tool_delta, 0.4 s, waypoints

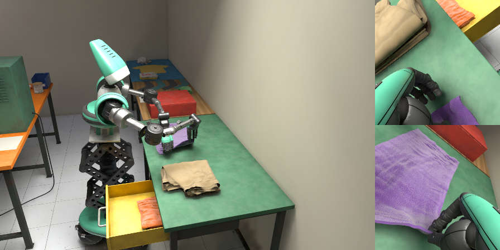R 25 953 1766, -1 100 0, -13 0 99, 0, tips 15 38 125, 21 50 126, 8 51 126, -12 47 121, -27 49 110. L -147 991 1699, -8 96 26, -28 -27 92, 43, tips 14 -18 124, 21 -75 125, 4 -76 126, -13 -75 121, -28 -78 109. Base. Camera 1841, 0 43 90, 100 -1 0

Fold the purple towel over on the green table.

R502502489500500500500t505540479i498478490m497487494r500500500l500500500 L499493497487500500499t500500500i500500501m500500500r500500500l500500500 B500500500
